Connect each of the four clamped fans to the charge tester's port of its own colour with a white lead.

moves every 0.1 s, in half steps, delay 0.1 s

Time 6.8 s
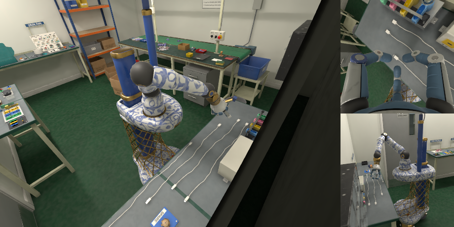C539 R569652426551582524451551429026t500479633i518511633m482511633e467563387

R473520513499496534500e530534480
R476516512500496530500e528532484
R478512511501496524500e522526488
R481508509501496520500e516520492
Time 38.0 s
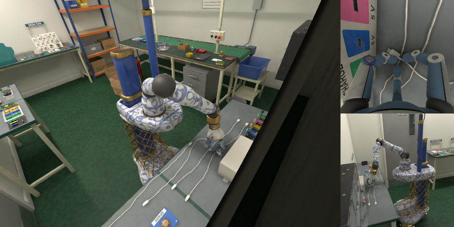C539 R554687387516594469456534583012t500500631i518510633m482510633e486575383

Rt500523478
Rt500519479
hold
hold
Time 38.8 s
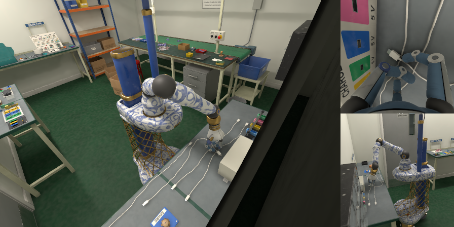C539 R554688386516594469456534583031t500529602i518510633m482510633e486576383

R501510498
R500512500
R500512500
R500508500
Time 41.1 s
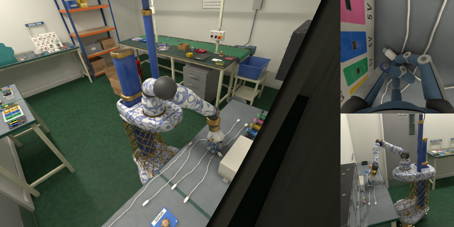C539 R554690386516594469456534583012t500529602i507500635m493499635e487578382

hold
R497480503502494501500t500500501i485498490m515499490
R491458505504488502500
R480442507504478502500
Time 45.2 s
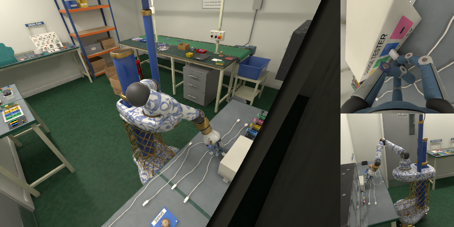C539 R555679376552579467438561550014t500529602i507505637m493504637e461579377

R508500490496500498500
R509498489489500489500
R511496485482500480500
R513496484482500480500
R516496483485500485500
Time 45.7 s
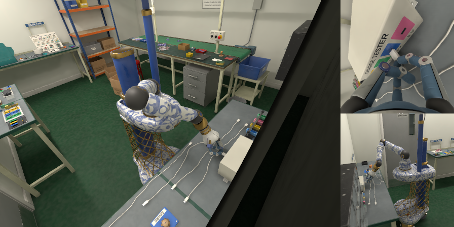C539 R555678375558572462443569545015t500529602i506505636m492504637e458587374

R515498485488500488500
R518496483491502490500
R518496482493502491500
R521498481
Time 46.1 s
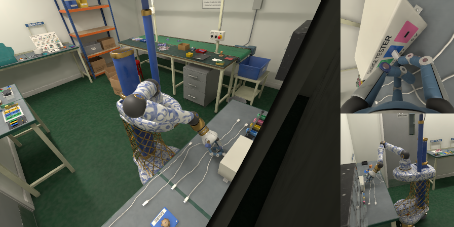C539 R556677375562566457448575540017t500528602i506508636m492507637e456591372

R521498481495500496500
hold
R518500482t500500501m510492494
hold
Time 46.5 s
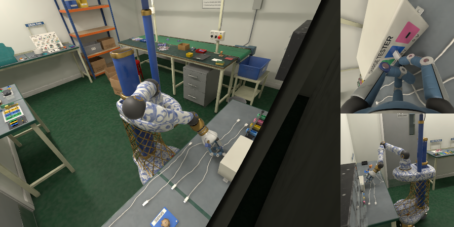C539 R556677375563564457449577539019t500529602i506510636m491509637e456592372

R518502483i490491493
R510504491
R503506499m511492494
R495510507t500500499e492522494
R489508511
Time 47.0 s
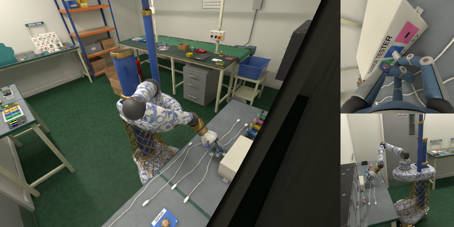C539 R556678375564564456449577539016t500528603i506506636m492505637e455594371

R490504509
Ri490496493m510498494
Rt500500501i490496493m510498494
Ri490496493m510497494
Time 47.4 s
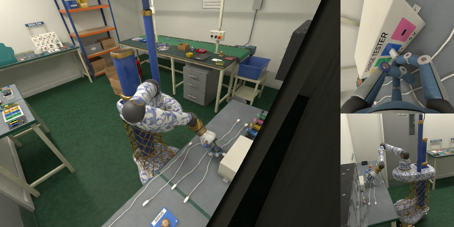C539 R555679376564563456450578538012t500529602i506501636m492500636e454595371

Ri509505505m492505503
Ri513509504m488508502
Ri512509503m490509500
Ri516511505m484512505
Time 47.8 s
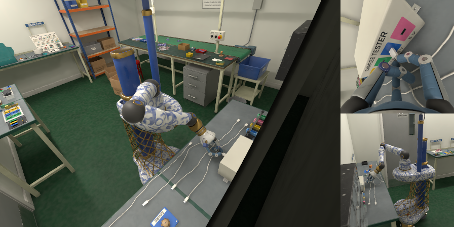C539 R554679377564563456450578538024t500529603i514506639m485505638e454595371

Rt500500499i509507506m492507506
Ri504503505m498503505
Ri499500503m501501504
Ri498499502m501500503
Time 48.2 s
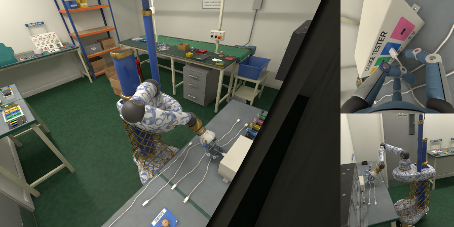C539 R554679376564563456450578538040t500529602i525514645m476513644e454595371

hold
Rt500500501
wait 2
R497480518504500506500t500477521i510506494m490506494
R497458540508500512500t500450530i505503487m495503487
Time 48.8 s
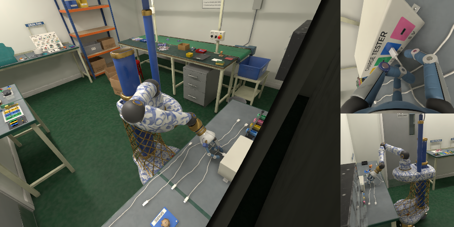C539 R554679376564563456450578538039t500529603i523513646m477513646e454595371

R512452565510500517500i503502487m498502487
R531458582512498522500t500473510i496498493m504498493
R544468587513488525500t500489502i492496498m508496498
R549478581512476522500i495497499m505497499e567450532
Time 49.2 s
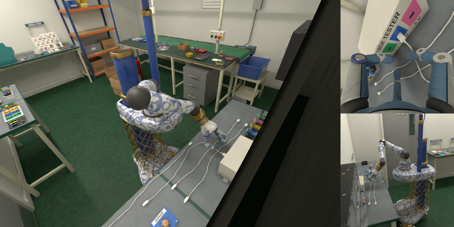C539 R558670391555574462440567544037t500480632i525515633m475515633e468577379

R551486571511470520500t500499500i495497499m505497499e555468525
R549492564508466518500t500503499i498499498m501499498e549476522
R547494560507464516500t500510496i491495495m509495495e545482521
R544494555505462513500t500500499i498499499m502499499e541490517
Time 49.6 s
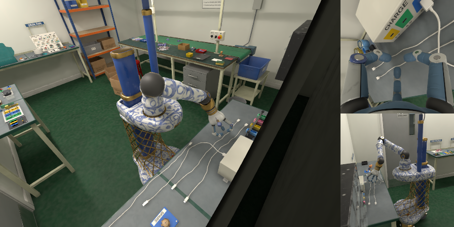C539 R567667404550583477424555534030t500478632i520512632m480512632e477572382

R545496553503460508500t500506497i488493494m512493494e537502511
R545500553501460503500t500496502i502501503m498501503e534510506
R542500550501460503500e533516503
R542502550501460503500
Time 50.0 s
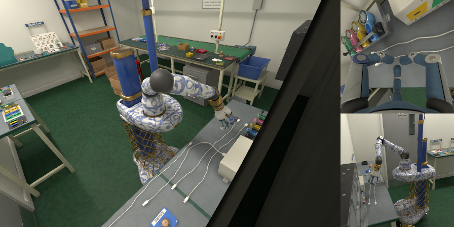C539 R578667418549587494413549509017t500482631i513508630m486508630e487572385

R542504550501460503500
R542504550500460504500
R541506547500462506500
R543510548499462508500
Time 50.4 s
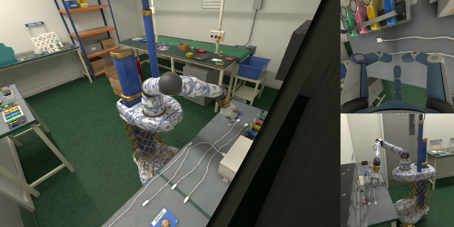C539 R587668429545589508413546484025t500479632i517510633m482510632e496578387

R545514549499460508500
R542518550497462507500e558556511
R542526550496462509500
R543534548494462508500
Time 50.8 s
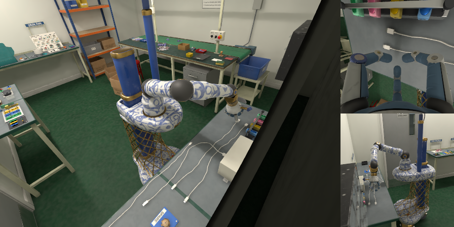C539 R595672439536592517418540459025t500479632i518510633m482510632e509589389

R540548545496462505500
R530558536497466503500
R519558521497474501500
R509548510497482501500
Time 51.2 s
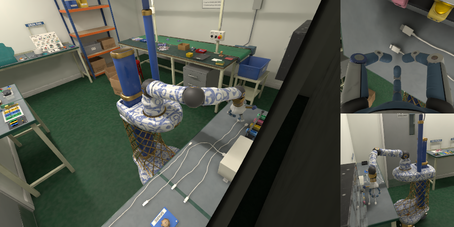C539 R603683448526594523429534438025t500479632i518510633m482510632e520601395

R503526503
R500508500
R501500498501500498500
hold
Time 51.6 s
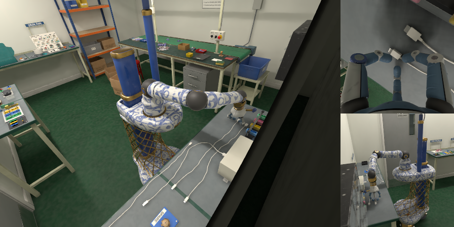C539 R603688449524594523433533434025t500479632i518510633m482510632e521603396

hold
Rt500504504
Rt500513506
Rt500520498
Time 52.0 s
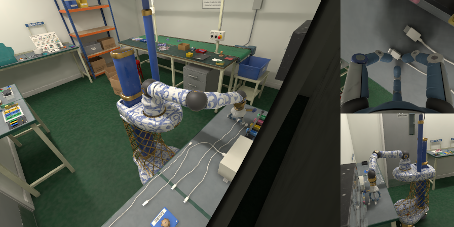C539 R604688449524594524433534434022t500484636i518510633m482510632e521604395

Rt500526484
Rt500526481
Rt500523479
Rt500519479
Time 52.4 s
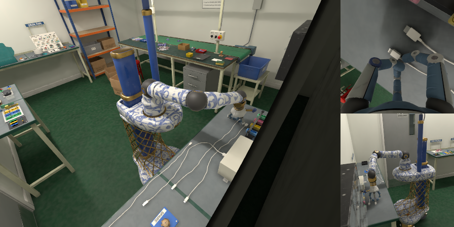C539 R604688449524594524433534434022t500516617i518510633m482510632e521603395

Rt500512485
hold
Rt500502498
hold
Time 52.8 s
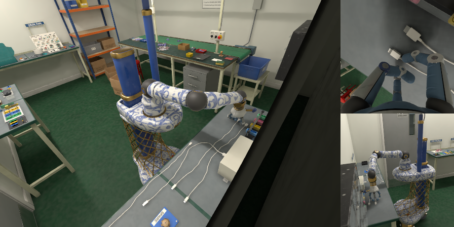C539 R604688449524594524433534434030t500529602i518510633m482510632e521603395

hold
R500502500
R503506499
R504508500500498500500
R503510499
R500510500
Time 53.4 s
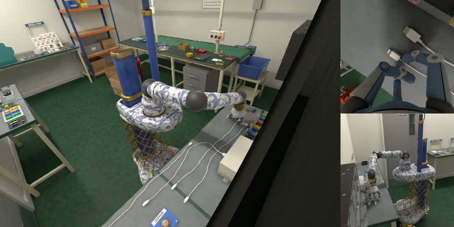C539 R604689449524594524434534433030t500529602i518510633m482510632e521604396

R500510500
R500510500
R500508500
R500506500
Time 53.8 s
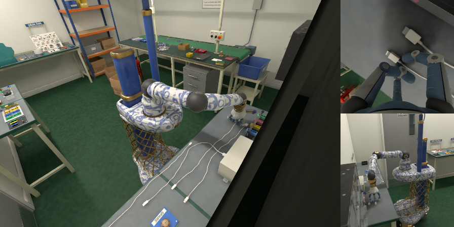C539 R604691449524594524434534433030t500529602i518510633m482510632e522606396

R500506500
R500500500
Ri501501501
hold
hold
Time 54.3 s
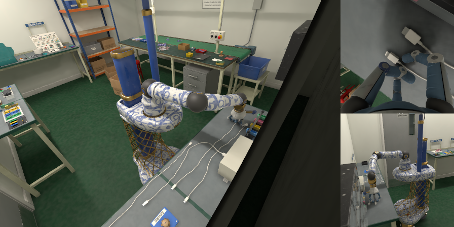C539 R604691448524594524434534433030t500529603i517510632m482510632e522606396

hold
Rt500500499
hold
R500498500
Rt500500501
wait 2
Ri490495502m510495502
Ri490494502
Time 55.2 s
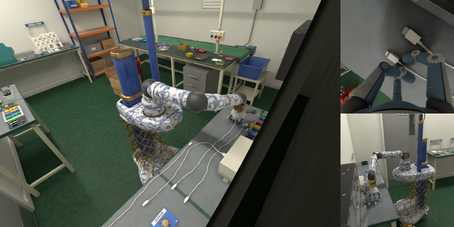C539 R604691448524594524434534433030t500529603i518510633m482510633e522606396

Ri490495502m511494500
Ri490495501m512492496
Ri490494500m513492494
Ri489495498m514492492
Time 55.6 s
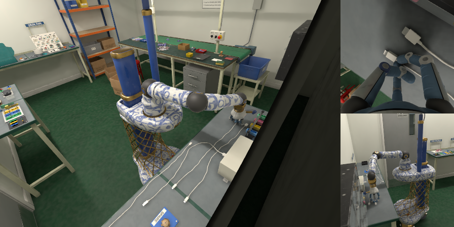C539 R604691448524594524434534433013t500529603i507502637m493502635e522606396

Rm515494490
hold
Ri491501497m516497489
hold
hold
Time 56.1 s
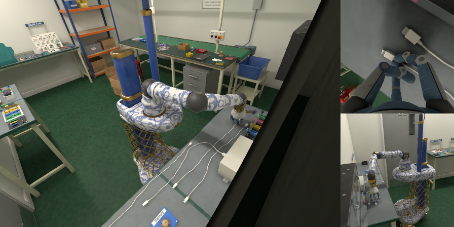C539 R604691448524594524434534433012t500529603i507499638m493499636e522606396

R482488517500502500500t500500499i490501496
R464474535500506500500
R449460550499516502500
R446454553499524502500
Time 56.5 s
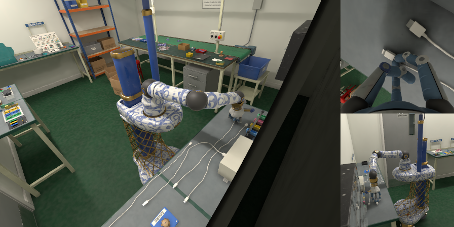C539 R599687453525594523432534435012t500529602i507499638m493499637e520598396

R464458539499526502500
R493470517499524502500
R528492485500526504500
R550510458500532504500e514516508
